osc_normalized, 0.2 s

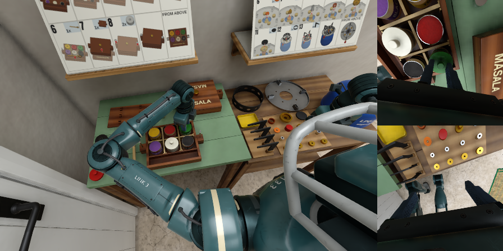R 320 -201 154, 0 0 -100, 0 -100 0, 110. L 436 272 69, 0 0 -100, 92 -40 0, 28. Base. Camera 33 263 686, 54 -1 -84, -6 -100 -3

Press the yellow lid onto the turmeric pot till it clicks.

[0.000, 0.000, 0.000, 0.000, 0.000, 0.000, -1.00, -0.011, 0.053, 0.097, 0.000, 0.000, 0.000, 0.50, 0.000, 0.000, 0.000]
